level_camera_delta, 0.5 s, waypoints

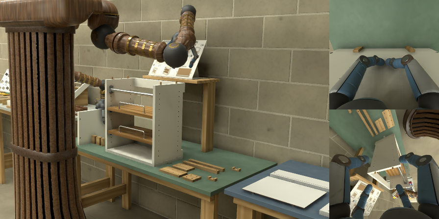R 84 78 2130, -13 90 42, -89 -29 35, 120, tips 0 -70 179, 70 0 179, 0 70 179, -69 0 179. L -452 580 2858, 0 100 0, -2 0 100, 21, tips 0 19 176, 15 4 175, -6 -21 179, -20 -6 176. Base. Camera 726, 0 16 99, 100 -2 0

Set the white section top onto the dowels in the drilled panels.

R499500500500500500501t500500500i500500500m500500500r500500500 L500449499500500500485t500482489i477492485m506512495r529512481 B500500500
